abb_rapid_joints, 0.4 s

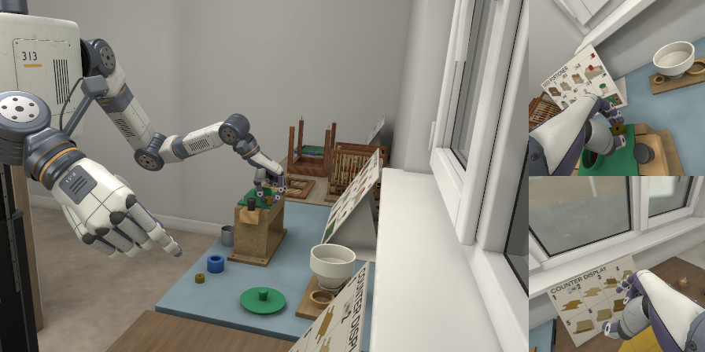R joints 75 79 -87 124 31 -51 128, 567 -312 354, 50 50 -71, 71 -70 0, 40, tips 15 9 124, 15 85 125, 6 44 74, -10 40 66, -22 39 59. L joints 10 33 -5 109 15 -82 34, 535 363 184, 0 1 -100, -93 -36 0, 18, tips 16 -30 124, 24 -62 126, 6 -64 125, -10 -43 56, -22 -41 51. Torso joints 807. Base. Camera 818 -763 585, -25 93 -28, 96 27 5
T_ROB_R: MoveAbsJ [75.3,78.9,-86.5,123.8,30.6,-51.0,128.1], vmax, fine, tool0;
T_ROB_R: g_MoveTo 39.8;
T_ROB_R: Set_thumb [15.0,9.3,124.4];
T_ROB_R: Set_index [15.0,84.6,125.3];
T_ROB_R: Set_middle [6.0,43.6,73.9];
T_ROB_R: Set_ring [-9.9,39.8,66.2];
T_ROB_R: Set_little [-21.6,39.5,59.3];
T_ROB_L: MoveAbsJ [9.9,33.3,-5.1,109.2,15.5,-82.2,33.5], vmax, fine, tool0;
T_ROB_L: g_MoveTo 18.4;
T_ROB_L: Set_thumb [16.1,-29.8,124.2];
T_ROB_L: Set_index [23.8,-62.4,125.5];
T_ROB_L: Set_middle [6.1,-64.0,124.8];
T_ROB_L: Set_ring [-10.0,-42.9,55.5];
T_ROB_L: Set_little [-22.0,-41.5,50.6];
Set_torso [807.1];
Set_base [0.0,0.0,0.0];

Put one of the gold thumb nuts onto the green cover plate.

T_ROB_R: MoveAbsJ [75.4,78.9,-86.5,123.8,30.6,-51.0,128.0], vmax, fine, tool0;
T_ROB_R: g_MoveTo 39.6;
T_ROB_R: Set_thumb [15.1,9.3,124.4];
T_ROB_R: Set_index [14.9,85.0,125.3];
T_ROB_R: Set_middle [6.3,43.5,73.8];
T_ROB_R: Set_ring [-9.9,39.9,66.4];
T_ROB_R: Set_little [-21.4,39.5,59.3];
T_ROB_L: MoveAbsJ [9.2,44.8,-5.2,103.3,47.6,-67.5,-1.2], vmax, fine, tool0;
T_ROB_L: g_MoveTo 3.5;
T_ROB_L: Set_thumb [14.8,-39.8,121.3];
T_ROB_L: Set_index [22.8,-56.5,123.9];
T_ROB_L: Set_middle [6.2,-60.1,123.3];
T_ROB_L: Set_ring [-10.1,-43.2,55.4];
T_ROB_L: Set_little [-21.4,-41.1,50.8];
Set_base [0.0,0.1,0.0];
